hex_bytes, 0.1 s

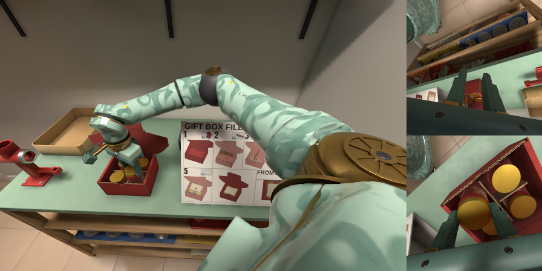R -246 459 336, -1 100 -1, -89 -1 45, 50. L -508 344 31, 25 92 31, -75 -2 66, 24. Base. Head -48 42. Camera 581, 0 67 74, 100 0 0

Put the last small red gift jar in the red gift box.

7FD7FF89B800800800A38800800800800800800C83800800800800800
